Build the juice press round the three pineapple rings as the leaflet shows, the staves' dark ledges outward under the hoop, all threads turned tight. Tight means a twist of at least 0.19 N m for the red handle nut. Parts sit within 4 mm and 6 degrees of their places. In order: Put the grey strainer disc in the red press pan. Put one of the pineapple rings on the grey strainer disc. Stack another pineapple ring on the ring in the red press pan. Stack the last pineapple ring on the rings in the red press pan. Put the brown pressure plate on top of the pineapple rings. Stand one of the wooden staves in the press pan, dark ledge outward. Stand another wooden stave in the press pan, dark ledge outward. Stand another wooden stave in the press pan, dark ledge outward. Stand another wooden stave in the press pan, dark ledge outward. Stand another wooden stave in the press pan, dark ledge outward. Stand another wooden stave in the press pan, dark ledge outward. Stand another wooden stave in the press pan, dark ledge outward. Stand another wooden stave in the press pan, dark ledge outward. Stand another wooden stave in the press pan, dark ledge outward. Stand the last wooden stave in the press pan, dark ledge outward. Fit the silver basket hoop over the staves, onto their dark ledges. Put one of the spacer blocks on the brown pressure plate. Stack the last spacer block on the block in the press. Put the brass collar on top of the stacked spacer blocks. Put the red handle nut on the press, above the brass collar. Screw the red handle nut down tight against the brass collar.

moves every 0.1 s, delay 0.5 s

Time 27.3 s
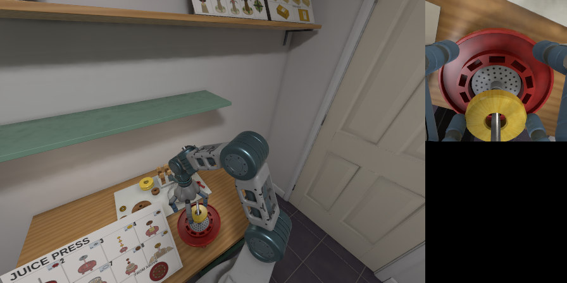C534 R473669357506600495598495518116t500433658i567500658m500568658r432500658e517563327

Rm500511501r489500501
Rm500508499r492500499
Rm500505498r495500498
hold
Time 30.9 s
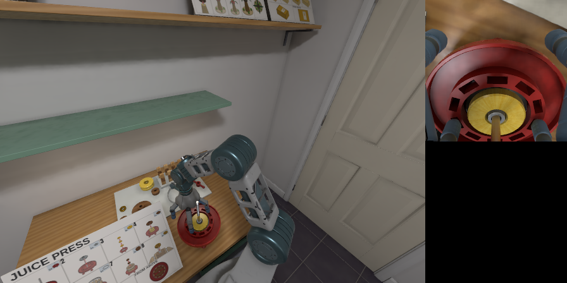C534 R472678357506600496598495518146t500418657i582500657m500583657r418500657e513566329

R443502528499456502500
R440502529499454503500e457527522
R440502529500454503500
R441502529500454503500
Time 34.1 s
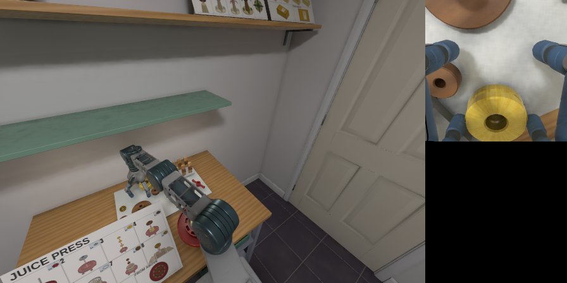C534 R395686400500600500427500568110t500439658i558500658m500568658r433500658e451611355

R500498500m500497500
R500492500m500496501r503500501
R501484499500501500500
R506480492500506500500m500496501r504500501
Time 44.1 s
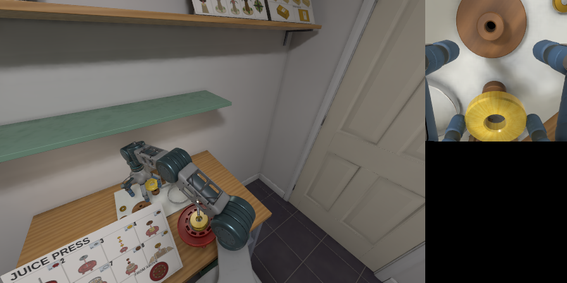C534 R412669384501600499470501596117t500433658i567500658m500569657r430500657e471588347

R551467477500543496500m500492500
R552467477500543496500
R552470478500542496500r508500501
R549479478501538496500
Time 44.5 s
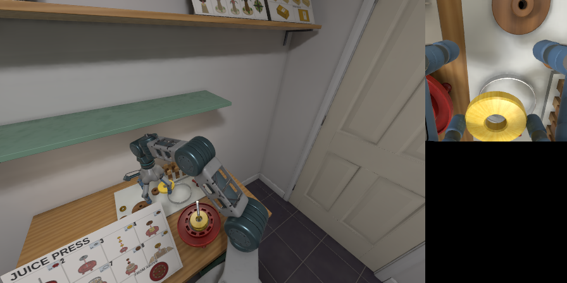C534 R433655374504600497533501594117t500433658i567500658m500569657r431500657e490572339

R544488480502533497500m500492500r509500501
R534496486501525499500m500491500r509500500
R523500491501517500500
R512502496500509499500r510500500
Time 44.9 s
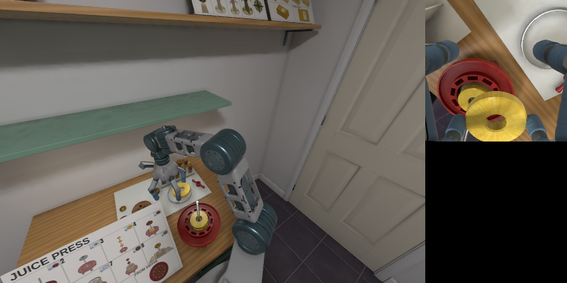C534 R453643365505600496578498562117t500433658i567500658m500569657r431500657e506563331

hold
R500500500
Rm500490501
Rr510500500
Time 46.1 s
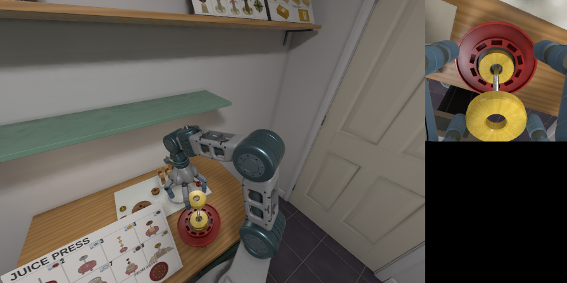C534 R472641357506600496598495518117t500433658i567500658m500569658r432500657e526557320

R500534500e490506508
R500532500m500488500e490507508
R500530500e490507508
R500524500e492506507
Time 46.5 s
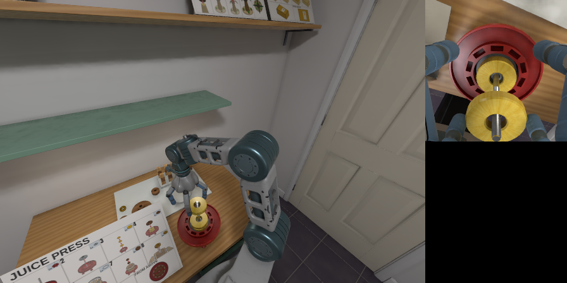C534 R472652357506600496598495518117t500433658i567500658m500568657r432500657e523559322

R500516500
R500509500t500489500i511500500m500500502r500500502
Rt500485500i515500500m500507502r493500502
Rm500509502r491500502
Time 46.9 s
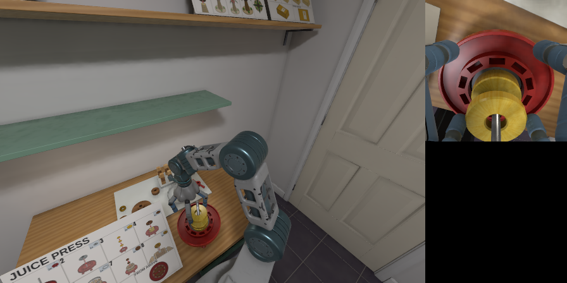C534 R472668357506600496598495518116t500433658i567500658m500568657r432500657e517562326

Rm500509500r490500500
Rm500508499r492500499
Rm500505498r495500498
hold
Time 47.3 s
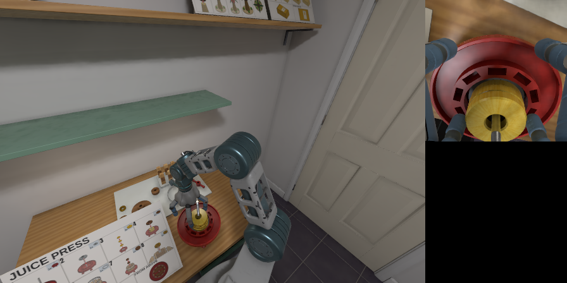C534 R472673357506600496598495518129t500423658i576500658m500571659r429500659e515563328

Rm500502499
hold
hold
R499493500
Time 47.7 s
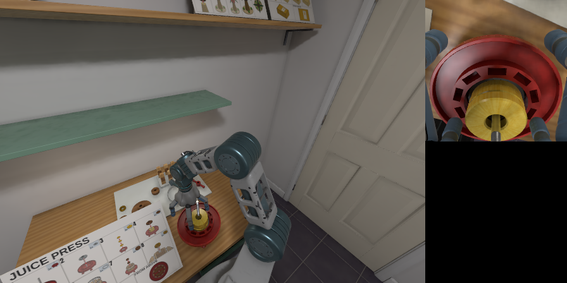C534 R472673357506600496598495518144t500418658i582500658m500581658r419500658e515563328

R496486502
R488485505500498500500
R477489508500495500500t500505500i495500500m500494500r506500500
R464496510500493500500t500511500i489500500m500488500r512500500
R453503510500491501500t500511500m500488500r512500500
R447507510501490502500t500511500i490500500m500489500r512500500
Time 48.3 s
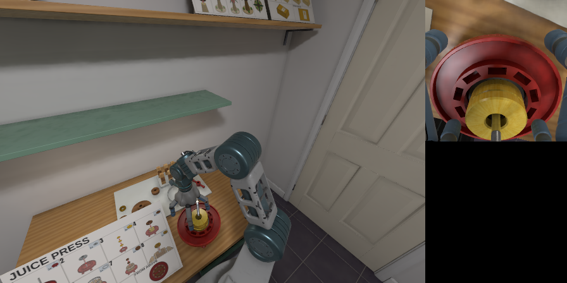C534 R472672357506600496598495518145t500418658i582500658m500582658r418500657e516563327

R445508510501490502500t500511500i490500500m500488500r512500500
R445508510501490503500t500511500i490500500m500488500r512500500
R445508511501490503500t500511500i490500500m500488500r512500500e463523512
R446508511501490502500t500512500i489500500m500488500r512500500e462525511
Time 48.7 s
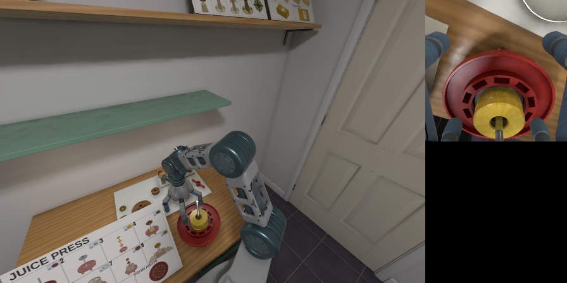C534 R460667361506600496597495526130t500426658i575500658m500575658r426500657e506565331

R446508510502490502500t500512500i489500500m500488500r512500500e458522509
R446508510502490503500t500512500i489500500m500488500r512500500
R451507510501491503500t500512500i488500500m500488500r512500500
R463505509501494502500t500507500i487500500m500488500r511500500
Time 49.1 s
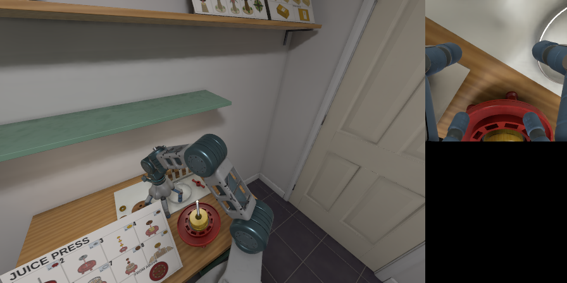C534 R436670365504600497592498540102t500440658i564500658m500561658r440500657e488573337

R474504506501496501500t500506500i488500500m500494500r505500500
R486502502t500504500i493500499m500495500r504500500
R496500501501499501500t500503499m500496499r503500499
Rt500507498i490500497m500489497r511500497
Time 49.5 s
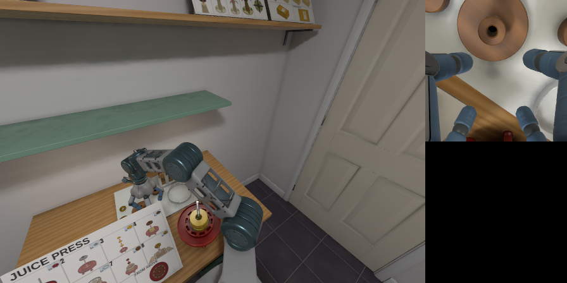C534 R413674369502600499585499553073t500455658i551500658m500547658r454500658e471583341

Rt500501500i498500500m500499500r501500500
R500501500t500499501m500502501
R500506500t500497501i503500501
R501513500
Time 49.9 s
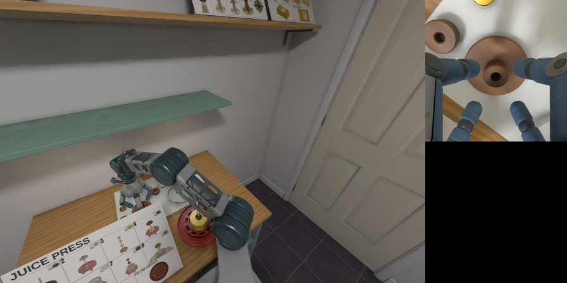C534 R403676371501600499582500558056t500463658i538500658m500538658r462500658e465587342

R501516499
R500516499m500501500
R500515500
R500514500
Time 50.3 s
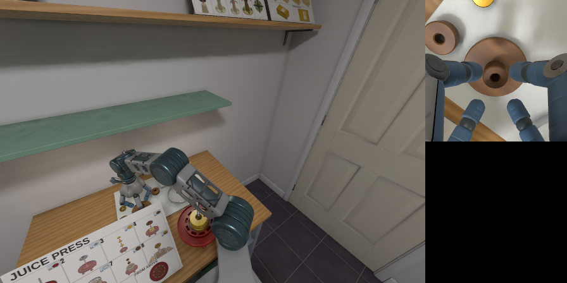C534 R403676371500600500582500558051t500465658i535500657m500535657r465500657e464587342

R500508500
hold
hold
Rt500506500i494500500m500494500r506500500
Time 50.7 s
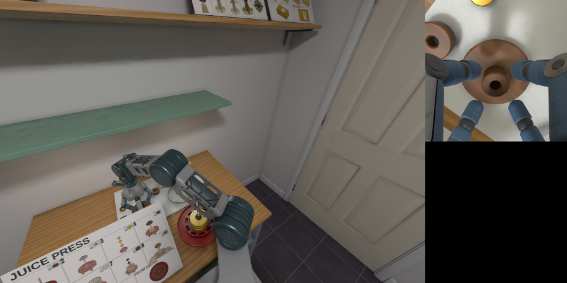C534 R403683371500600500582500558054t500464658i536500657m500536658r464500657e463590342

Rt500512500i488500500m500487500r512500500
Rt500513500i488500500m500487500r512500500
Rt500511500i488500500m500488500r512500500
Rt500503498i496500498m500495497r504500498
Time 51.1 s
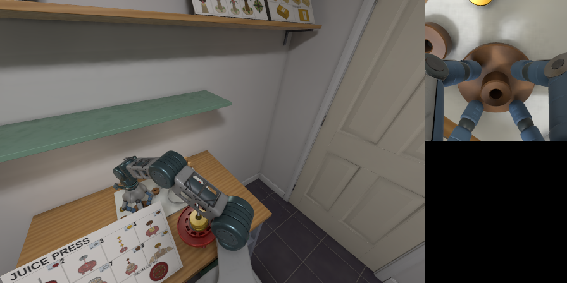C534 R403686370500600500582500558054t500464658i536500657m500536658r464500657e463591342

Rt500508494i488500493m500486492r512500493
Rt500513491i480500488m500478487r520500488
Rt500513493i480500489r520500489
R500498500i481500490r519500490
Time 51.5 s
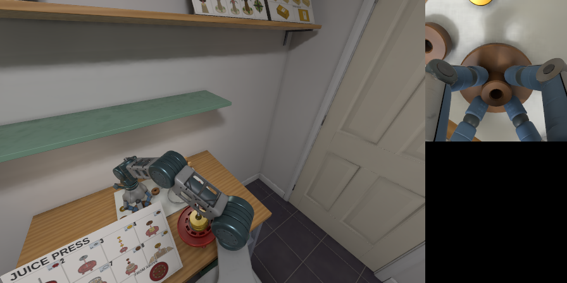C534 R403685370500600500582500558032t500475659i526500658m500526659r474500658e463591342

R501491500t500512495i481500491
R503483500
R512476498e517487496
R522473495
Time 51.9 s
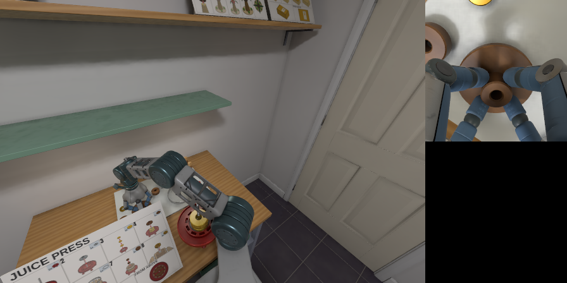C534 R403686370500600500582500558030t500476656i525500656m500525657r475500656e463591342

R534469494499500500500
R541467492
R544466492
R545466491
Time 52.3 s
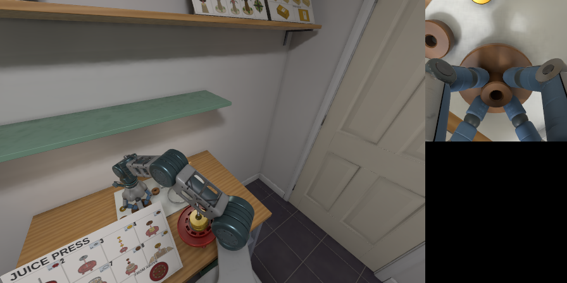C534 R406679370500600500582500558030t500476656i525500656m500525657r475500656e467587341

R545467491498499499500
R546467491
R546467492
R546467491
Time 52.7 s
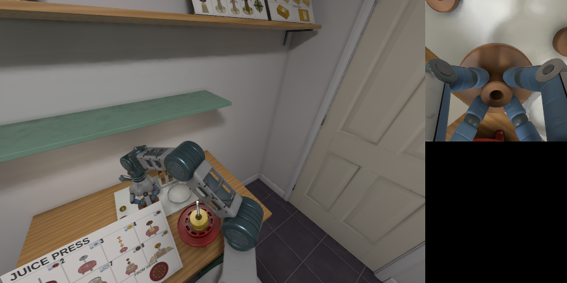C534 R422666367499600500582501558030t500476656i525500656m500525657r475500656e483575338

R545468490
R546469489498499499500
R547471487499498499500
R547474483500497499500
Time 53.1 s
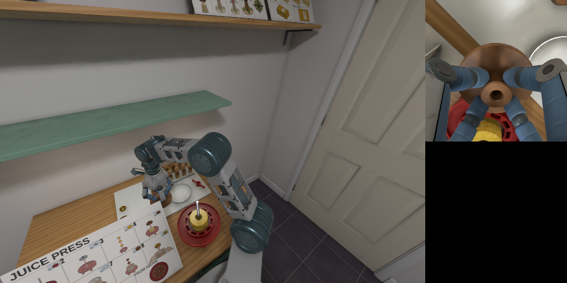C534 R442651364499600499581501559030t500476656i525500656m500525657r475500656e502565331

R546481479500496499500
R543490478500496499500
R534499482501497499500
R524503488501498500500
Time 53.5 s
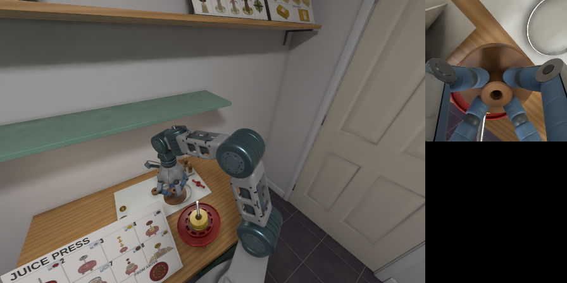C534 R462638360500600498580501560030t500476656i525500656m500525657r475500656e521558323

R512503494
hold
R500500500499500499500
hold
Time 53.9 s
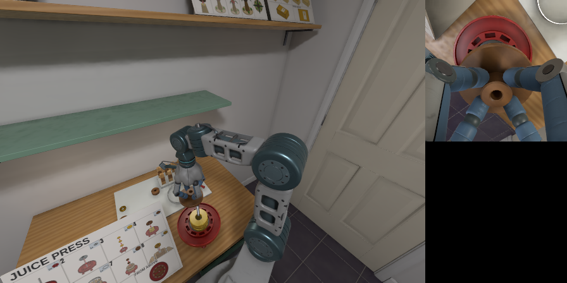C534 R479633351500600500577500564030t500476656i525500656m500525657r475500656e538555312

hold
R500503500
R500506500501500499500
R500507500
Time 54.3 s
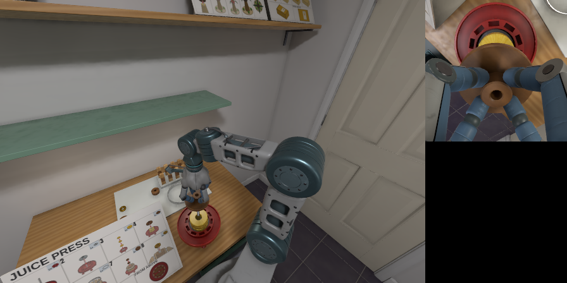C534 R483634350500600500576500565030t500476656i525500656m500525657r475500656e541555310

R499509499
R500517500
R500526500
R500530500
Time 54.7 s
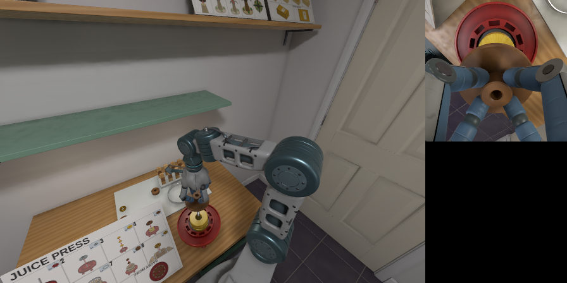C534 R483636350501600500576499564030t500476656i525500656m500525657r475500656e541555310

R500530500
R500529500
R500529500
R500530499
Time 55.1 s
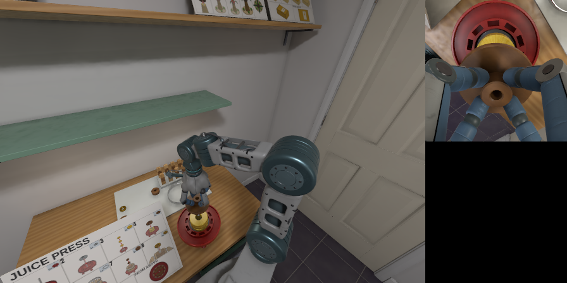C534 R483643350501600501576499564030t500476656i525500656m500525657r475500656e539555311

R500528499e489506506
R500518500t500511496m500479489
R501508500
hold
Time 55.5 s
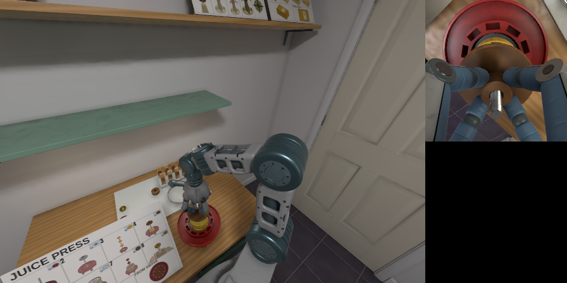C534 R483656350501600500576499564030t500476656i525500656m500525657r475500656e534556315

hold
hold
R500500500t500509496i485500493m500484492r515500493
Rt500503499i495500498m500494498r505500498
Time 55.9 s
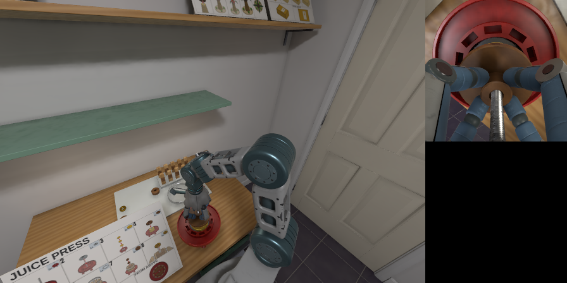C534 R483665350501600501576499565030t500476656i525500656m500525657r475500656e530558317

Rt500499500i501500500m500501500r499500500
Rt500497500i503500500m500503500r497500500
Rt500495500i505500500m500505500r495500500
Rt500492500i508500500m500508500r492500500
Rt500494501i506500501r494500501
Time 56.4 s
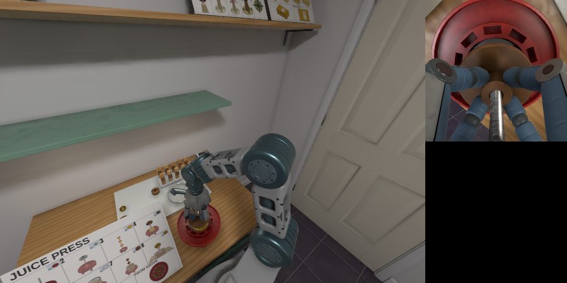C534 R483665350501600501576499565032t500475657i525500656m500526657r475500656e531558317

Rm500504500
R500499500
R500491500500498500500t500499500i501500500
R499480500499495500500r499500500
R500466500498488499500
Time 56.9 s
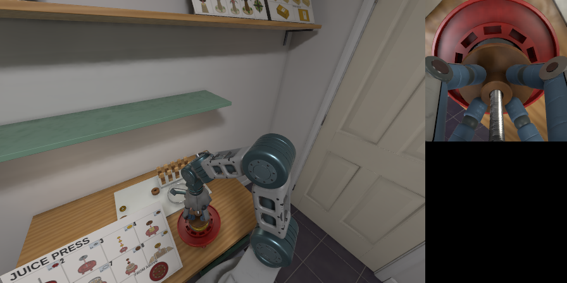C534 R483665350501600501576499565045t500468657i532500657m500532657r468500657e531558317

R500457501496480498500
R498456505495475498500
R496462510495473499500
R491475516495473499500
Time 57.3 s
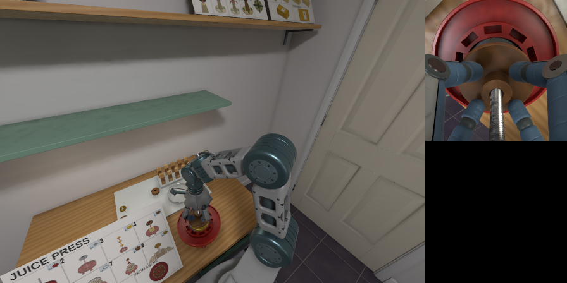C534 R483662350501600501575499566050t500466657i534500657m500534657r466500657e533557315

R486488522496473500500t500505500i496500500m500496500r505500500
R479503528496472500500
R474515533496470501500t500505500i496500500m500496500r505500500
R468525538496467502500t500505500i496500500m500496500r505500500
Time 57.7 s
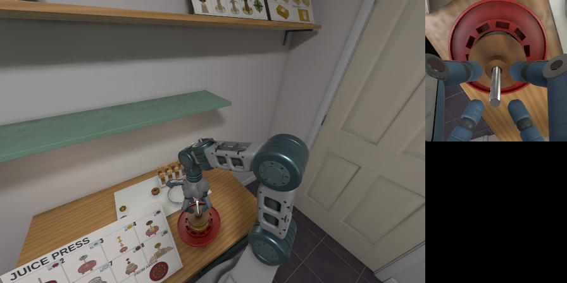C534 R482645351503600496552502586050t500465657i534500657m500534657r465500657e535556314

R465531541495465502500i496500500m500496500
R464534543495464503500t500502499i497500499m500497499r503500499e455531546
R464535543495465503500t500507497i489500496m500490496r511500496
R466533543494466504500t500502499i497500499m500497499r503500499
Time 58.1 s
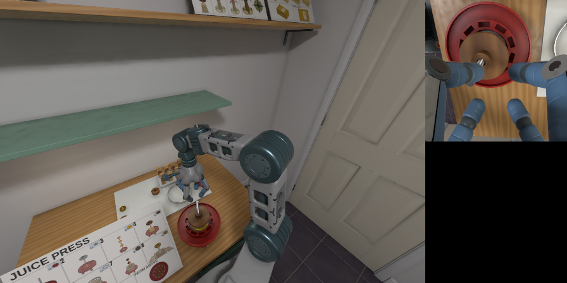C534 R475641361505599491512508599043t500470657i531500657m500531657r469500657e523559325

R464529542494468504500t500505498i492500497m500492497r508500497
R466519540496471504500t500496502i504500502m500504502r495500502
R470507535497474504500
R475498531499478504500m500505503
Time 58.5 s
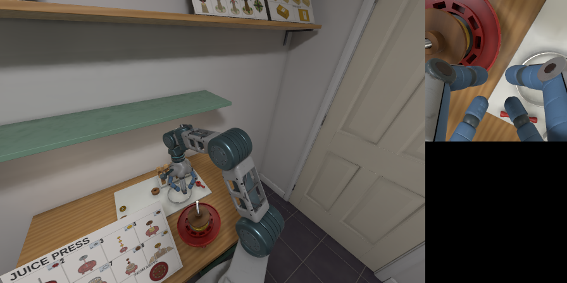C534 R462652376508599486467516593035t500474657i528500657m500528657r473500657e509567339

R478495530500482504500
R481493529501484504500i501500501
R481493531504484505500
R481493535508483507500
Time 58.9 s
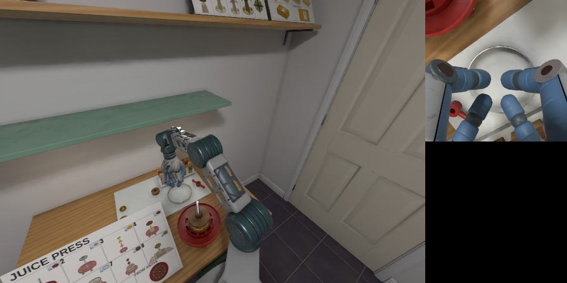C534 R446664395511598481424521562028t500476656i523500655m500523655r478500656e486586360

R486496531510485507500
R491501521511489507500
R496503510509494506500
R500502503
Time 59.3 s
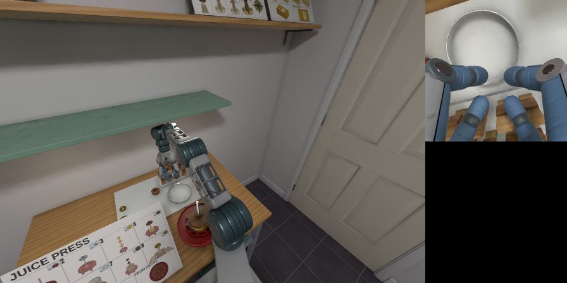C534 R436662408510598483409516538034t500474657i526500657m500527658r474500657e475592366

hold
hold
R500501500
R500507500
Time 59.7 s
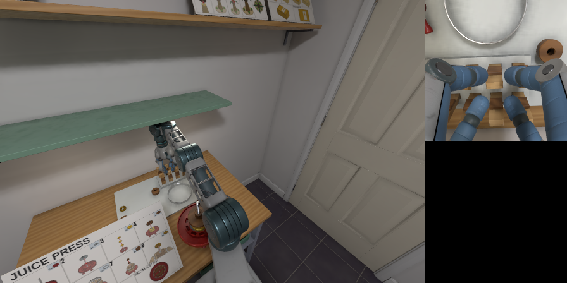C534 R431662419502600498402503521034t500474657i526500658m500527658r474500657e478605370

R499514500501499500500
R500518500
R501517500
R500511500
